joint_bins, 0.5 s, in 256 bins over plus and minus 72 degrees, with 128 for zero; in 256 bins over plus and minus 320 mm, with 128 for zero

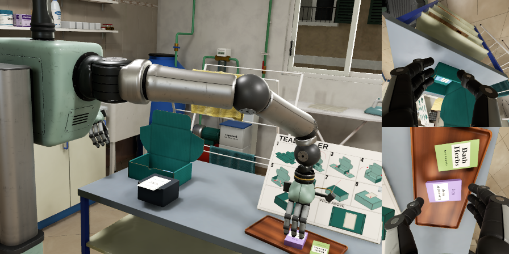R joints 94 76 -124 64 -63 14 -100, 417 -686 66, -1 0 -100, -100 -1 1, 88, tips 0 -53 145, 23 53 147, 0 53 147, -23 53 147. L joints 90 54 -103 102 -57 9 -20, 543 200 146, 8 -39 -92, 94 34 -7, 45, tips 0 32 145, 23 -31 146, 0 -30 146, -23 -30 147. Torso joints 838. Base. Camera -708 -869 639, 86 44 -25, 47 -88 5

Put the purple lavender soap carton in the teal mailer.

117 124 132 123 134 131 129 201 128 128 128 128 128 128 128 128 128 128 128 128 128 128 128 128 128 128 128 92 128 128 128 128 128 128 128 128 128 128 128 128 128 128 128 128
